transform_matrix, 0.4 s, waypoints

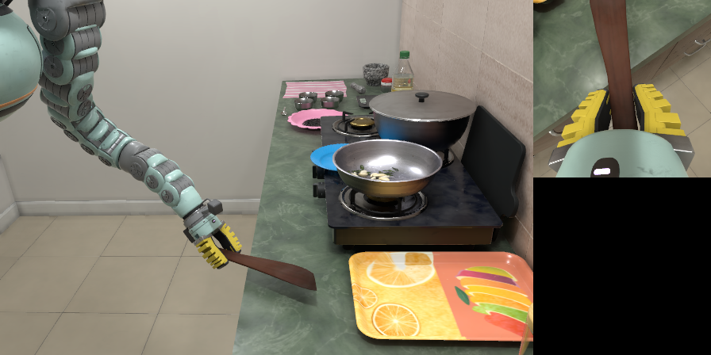R 404 -214 42, 20 -63 -75, -95 -30 -1, 28. Camera -106 -995 670, 57 70 -43, 76 -65 -5
matrix: 0.218 -0.954 0.205 0.404 -0.714 -0.299 -0.633 -0.214 0.665 -0.008 -0.747 0.042; gripper: 0.028

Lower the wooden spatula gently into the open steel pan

matrix: 0.218 -0.955 0.202 0.407 -0.715 -0.297 -0.633 -0.215 0.664 -0.006 -0.747 0.093; gripper: 0.005
